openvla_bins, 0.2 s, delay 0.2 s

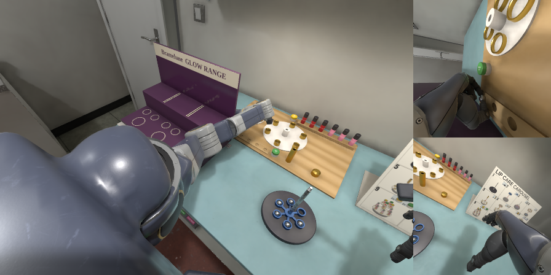R 419 207 371, 0 70 71, 77 -45 44, 96, tips 15 -12 123, 21 106 124, 4 106 125, -13 107 122, -28 104 102. L 96 -48 874, -56 65 51, 19 70 -69, 6, tips 17 -31 106, 18 -60 107, 6 -43 73, -10 -40 66, -22 -39 59. Base. Head 51 46. Camera 606, 0 -70 -72

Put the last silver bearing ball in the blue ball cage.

128 128 128 128 128 128 255 128 128 128 128 128 128 128 128 128 128 128 128 128 128 128 129 124 124 128 128 128 6 127 129 128 127 126 129 128 128 126 128 128 127 128 128 126 128 128 128 128 128
